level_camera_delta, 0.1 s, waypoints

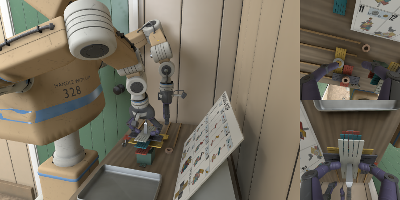R -16 351 693, 11 94 33, -95 0 31, 39, tips 0 -28 130, 0 27 130. L 71 355 826, 0 100 0, 0 0 -100, 53, tips 0 35 133, 0 -35 134. Base. Camera 465, 0 29 96, 100 0 0

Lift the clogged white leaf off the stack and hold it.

R500500500499500501485t500504499i500496498 L500500500500500500499t500500500i500499500 B501500500
